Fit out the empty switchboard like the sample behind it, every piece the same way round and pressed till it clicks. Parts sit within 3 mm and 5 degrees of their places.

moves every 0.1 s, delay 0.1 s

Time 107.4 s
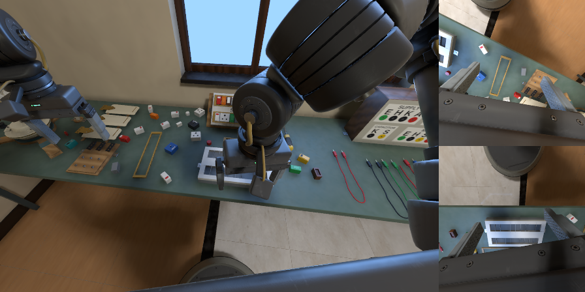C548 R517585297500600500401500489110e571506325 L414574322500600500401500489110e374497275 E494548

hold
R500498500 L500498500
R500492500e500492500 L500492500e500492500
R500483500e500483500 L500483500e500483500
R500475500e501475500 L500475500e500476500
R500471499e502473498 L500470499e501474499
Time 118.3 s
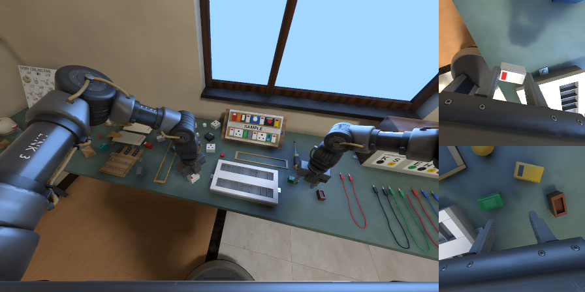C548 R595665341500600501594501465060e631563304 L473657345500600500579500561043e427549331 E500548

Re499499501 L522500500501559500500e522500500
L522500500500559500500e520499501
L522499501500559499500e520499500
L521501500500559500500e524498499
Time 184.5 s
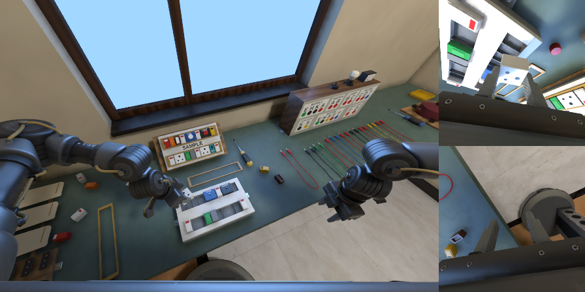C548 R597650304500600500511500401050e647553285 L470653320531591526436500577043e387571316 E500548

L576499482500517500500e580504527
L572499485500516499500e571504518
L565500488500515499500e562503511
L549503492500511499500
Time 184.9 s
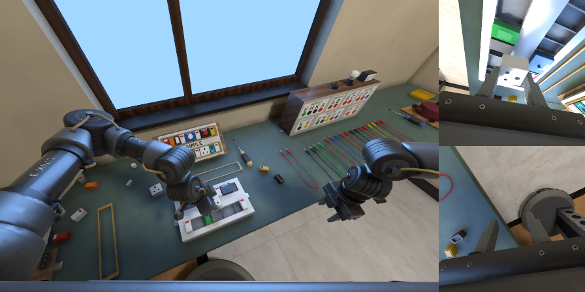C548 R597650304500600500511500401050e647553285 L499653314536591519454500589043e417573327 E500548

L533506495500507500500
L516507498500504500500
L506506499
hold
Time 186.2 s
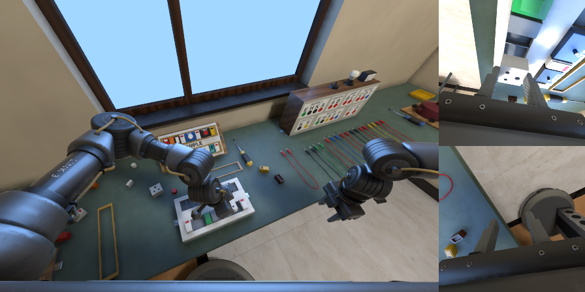C548 R597649304500600500511500401050e647553284 L511656312538591515463500593043e431576328 E500548

hold
L499507499500500500490
L499514499
L499517499
L499514500
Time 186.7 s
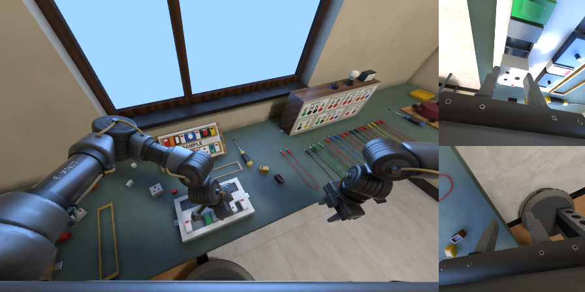C548 R597649304500600500511500401050e647553285 L511659312538591515463500593043e430578328 E500548

L499513500
L499513500
L499514500
L500514500
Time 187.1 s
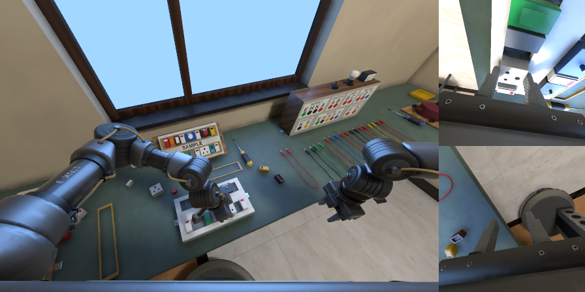C548 R597649304500600500511500401050e647553285 L510665312538591515463500593043e429583326 E500548

L500512500
L499514500
hold
hold
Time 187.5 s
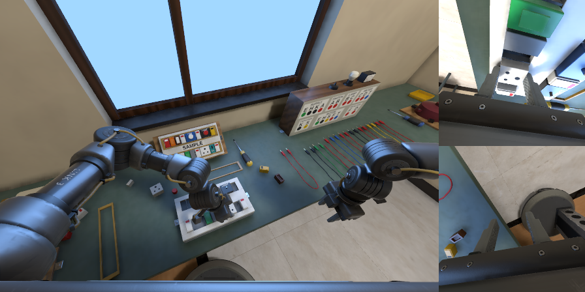C548 R597649305500600501511501401050e648553285 L511666313539591516463500593043e428585326 E500548

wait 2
L499507500
L499501500499500501510
L499500500499500501507
L500499500
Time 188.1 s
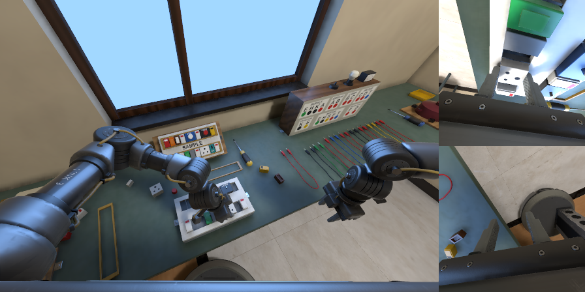C548 R597649304500600500511500401050e647553285 L510665312539591516463500593044e428585326 E500548

L500498499
L500498499
L500495499e503491503
L500490500e504488504
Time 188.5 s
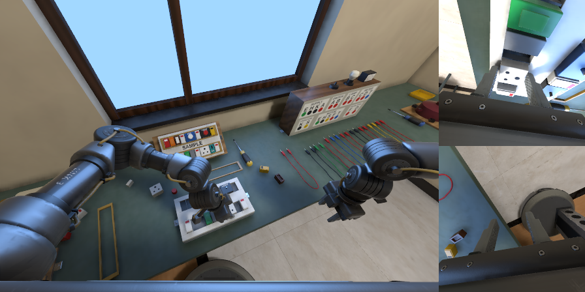C548 R597649304500600500511500401050e647553285 L510665312538591515463500593050e428585326 E500548

L500483500
L497480500500501501510
L490485499500502501500
L479493499499504502500
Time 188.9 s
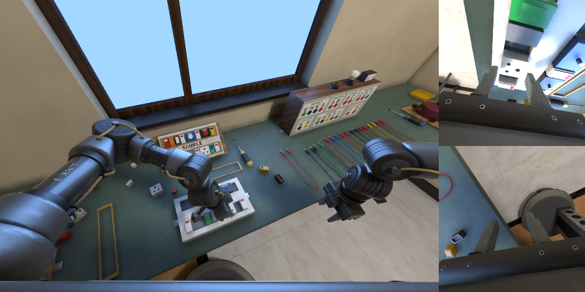C548 R597649304500600500511500401050e647553284 L510660312538591515463500593050e429579327 E500548

L460499499499506503500
L443500499499509504500
L427501498499512505500e431488486
L420501498498514506500e425484480
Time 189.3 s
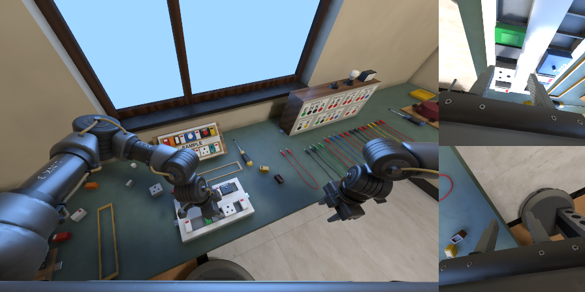C548 R597649304500600500511500401050e647553284 L493658311535593511473499596060e409575325 E500548

L418501498498514506500e425482473
L418501498499513507500
L417501498499513507500
L417501498499514507500
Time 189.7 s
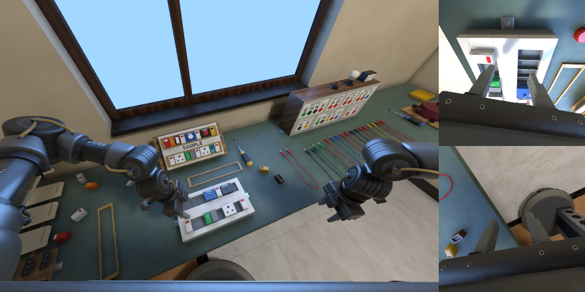C548 R597650304500600500511500401050e647553284 L466658311530595504488500599060e388570317 E500548

L416501498500514506500e443482453
L417501498501514506500
L417501499501514507500
L417500499501514507500
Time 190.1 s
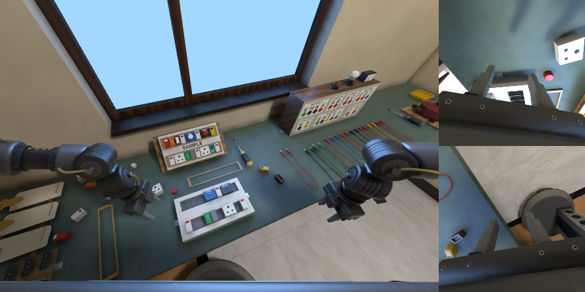C548 R597649304500600500511500401050e647553284 L434659310522598499507500600060e365563299 E500548

L417500500501514507500
L416501499501514507500e473488454
L416501499502514507500e478488457
L418500500502514507500
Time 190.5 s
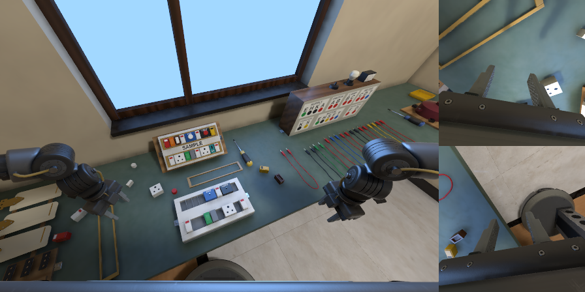C548 R597650304500600500511500401050e647553285 L401659310513599497525500597060e351559279 E500548

L419501500502514507500
L422503500502513506500
L432509500503511505500
L446515501503509505500
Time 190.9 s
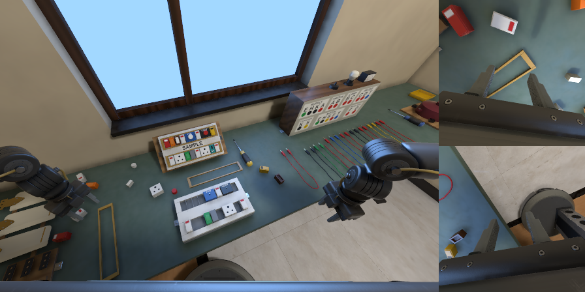C548 R597650304500600500511500401050e647553285 L370659309505600498542500591060e345557265 E500548

L466516501502506504500
L483512502501504502500
L494506502
hold
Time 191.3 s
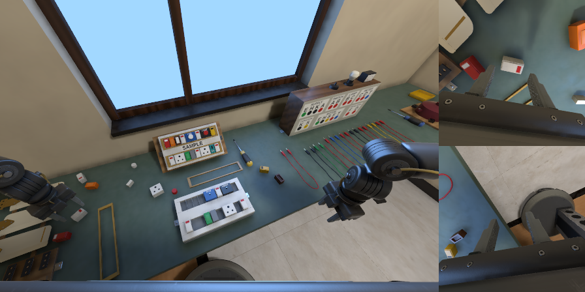C548 R597650304500600500511500401050e648553285 L354665309501600500550500586060e344558261 E500548

hold
hold
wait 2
L501500500
hold
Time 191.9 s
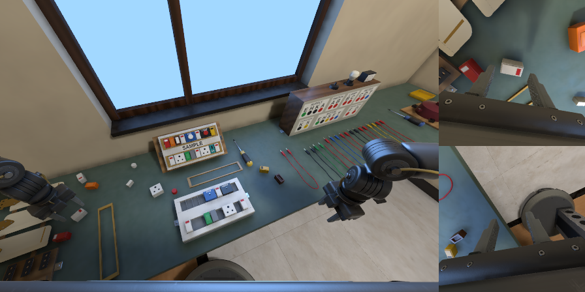C548 R597650304500600500511500401050e647553285 L354665309500600500551500586060e344558262 E500548

L501500500
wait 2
L501506499
L501512499500499500500
L501517499
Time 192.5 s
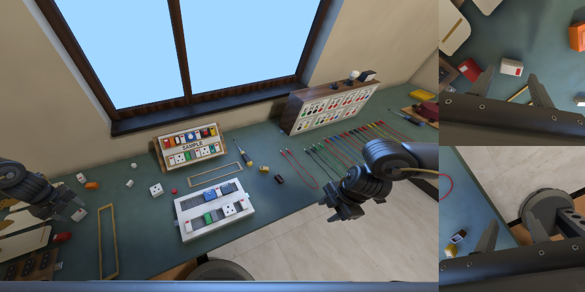C548 R597650304500600500511500401050e647553285 L354667309500600500550500586060e345559263 E500548

L500517500
L500513500
L500508499500500500479
hold
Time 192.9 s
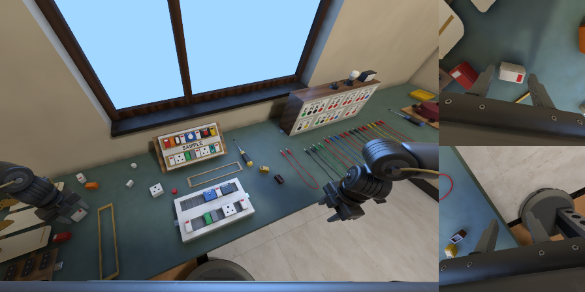C548 R597650304500600500511500401050e647553284 L354672309500600500550500587060e345561264 E500548

hold
hold
hold
hold
L501499500
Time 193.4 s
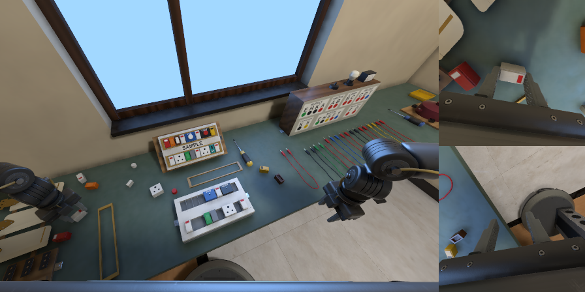C548 R597650304500600500511500401050e647553285 L354673309500600500550500587043e345561265 E500548

L503494500
L509486500500498500500
L522473500500496500500
L539463500500493500500
L557460500500490500500
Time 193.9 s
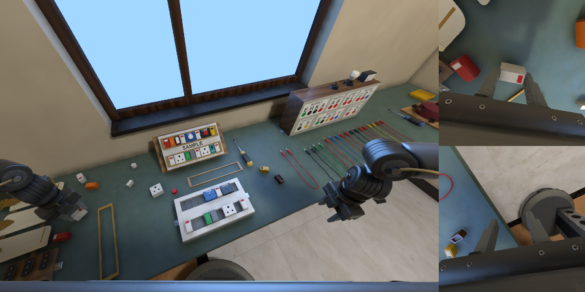C548 R597650304500600500511500401050e648553285 L358668309500600500548500588043e345560263 E500548

L571465500499488500500e506490523
L579477500499487500500e514494541
L582489500499486500500e522499555
L583498499499485499500e532504564
